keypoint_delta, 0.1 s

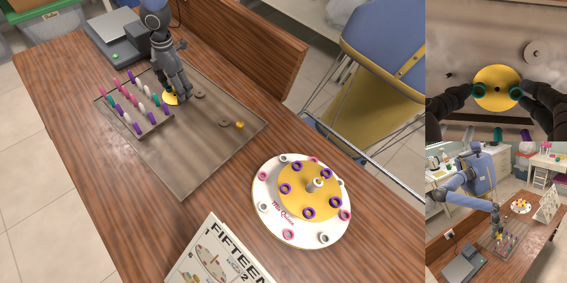R -140 557 533, 1 100 0, 71 -1 -71, 78, tips 0 -51 177, 15 48 178, -15 50 178. Camera 594, 0 86 50, 100 0 0

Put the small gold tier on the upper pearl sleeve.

R501480499512499488489500511t500517498i500488499m500486498
